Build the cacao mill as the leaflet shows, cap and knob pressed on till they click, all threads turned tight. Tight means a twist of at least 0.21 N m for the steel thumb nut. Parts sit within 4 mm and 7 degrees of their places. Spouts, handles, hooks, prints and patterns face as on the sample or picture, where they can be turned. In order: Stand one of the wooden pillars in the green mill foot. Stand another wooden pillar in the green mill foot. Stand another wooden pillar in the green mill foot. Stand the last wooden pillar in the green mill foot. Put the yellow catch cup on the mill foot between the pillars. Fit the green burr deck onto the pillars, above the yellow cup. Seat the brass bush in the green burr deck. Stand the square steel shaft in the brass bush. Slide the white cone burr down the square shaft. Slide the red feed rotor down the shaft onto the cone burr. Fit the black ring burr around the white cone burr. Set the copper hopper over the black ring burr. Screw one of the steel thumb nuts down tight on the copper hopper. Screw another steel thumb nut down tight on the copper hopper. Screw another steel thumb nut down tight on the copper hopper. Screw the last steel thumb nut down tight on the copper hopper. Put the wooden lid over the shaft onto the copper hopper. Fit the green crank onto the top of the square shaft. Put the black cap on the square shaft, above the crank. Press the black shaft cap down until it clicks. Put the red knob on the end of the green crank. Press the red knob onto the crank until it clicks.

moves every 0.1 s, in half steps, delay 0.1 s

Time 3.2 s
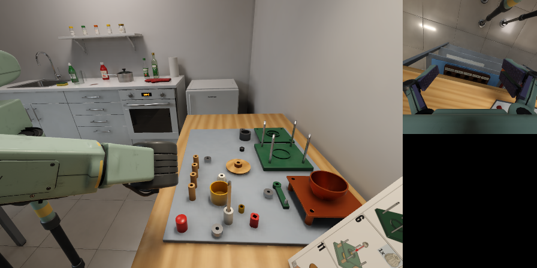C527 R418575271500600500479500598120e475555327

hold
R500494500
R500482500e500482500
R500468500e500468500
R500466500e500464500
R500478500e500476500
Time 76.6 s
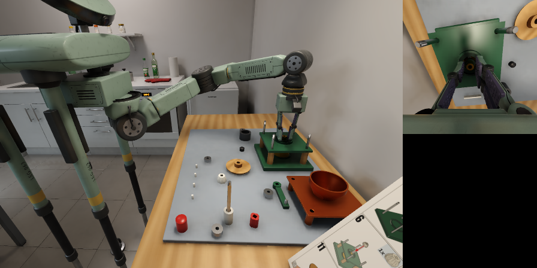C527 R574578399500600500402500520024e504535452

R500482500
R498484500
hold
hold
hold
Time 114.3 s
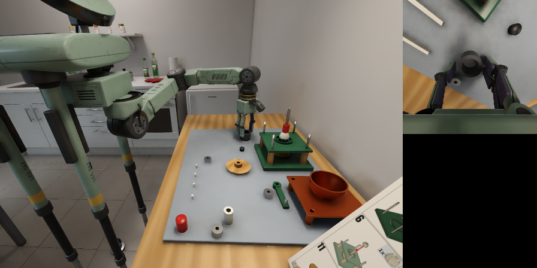C527 R549593441500600500416500446051e471540486

hold
hold
hold
R500500500500500500490
hold
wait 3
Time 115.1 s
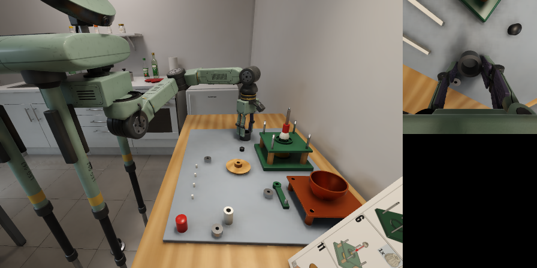C527 R549593441500600500416500446051e471540486

hold
hold
R500484500
R502466496
R510434483
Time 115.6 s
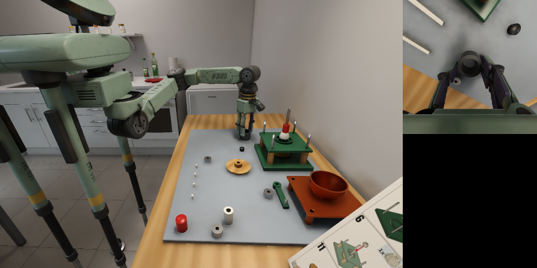C527 R549590441500600500416500446051e471539485

R518414468
R529396454
R534388446
R537386439
R539388435
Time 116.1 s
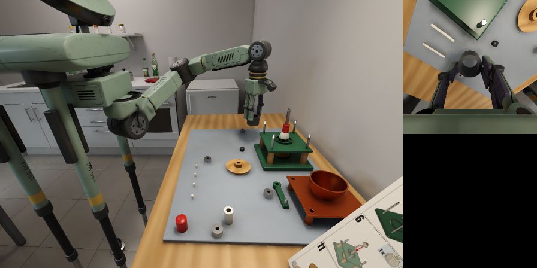C527 R556564430499600500416499446051e481527473

R542394429
R545404424
R551410417
R550420415502498498500
R547448420
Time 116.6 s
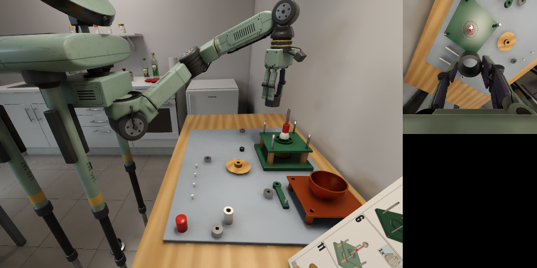C527 R568540410499600500416499445051e495516448

R542476431
R531504454
R517518476
R507518493
R502508500498500500500
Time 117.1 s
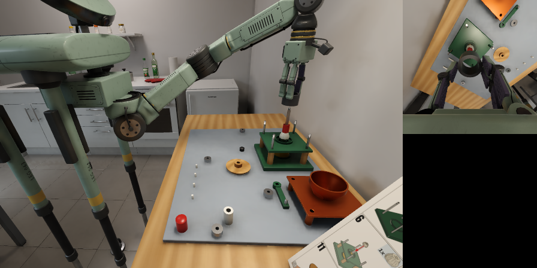C527 R574539399500600501416500445051e501517436

hold
hold
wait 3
R500514500
R500530498
R500554498
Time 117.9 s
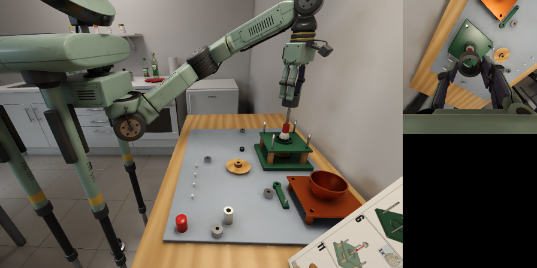C527 R574542399500600500416500445051e501518438

R500566500
R500576502
R500576502
R500576500
R500574500
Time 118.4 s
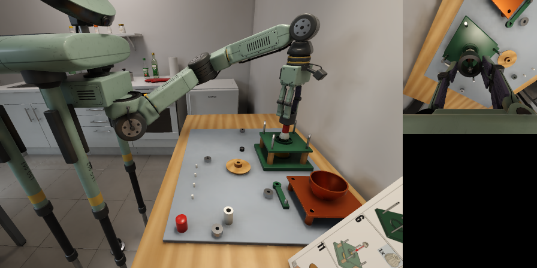C527 R574559399500600500416500445051e502525447

R500562500
R500546500
R500532498
R500520500
R500510500
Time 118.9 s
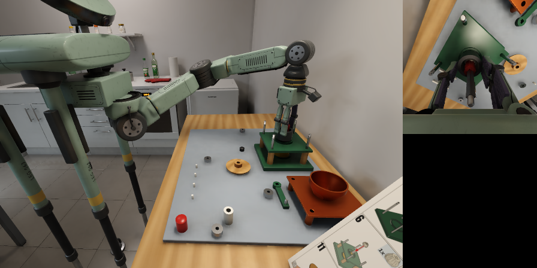C527 R574572399500600500416500445051e502530450

hold
hold
hold
R500502500
R500504500
R500504500
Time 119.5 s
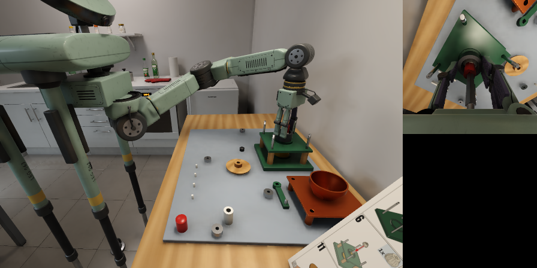C527 R574574399500600500416500445051e503531450

R500502500
hold
hold
R500502500500500500511
hold
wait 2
